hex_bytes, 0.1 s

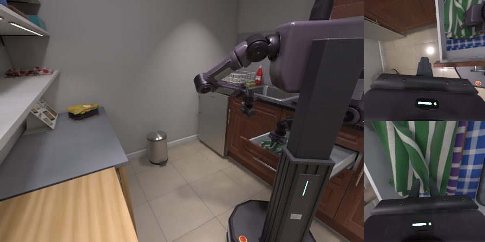R 659 689 1107, -3 97 25, 45 24 -86, 23. L 467 482 1178, 22 88 41, 29 35 -89, 0. Base. Camera 1356, -1 39 92, 100 2 0

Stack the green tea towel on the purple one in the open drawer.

8087EF800800800800D52800800800800800800FFC800800800
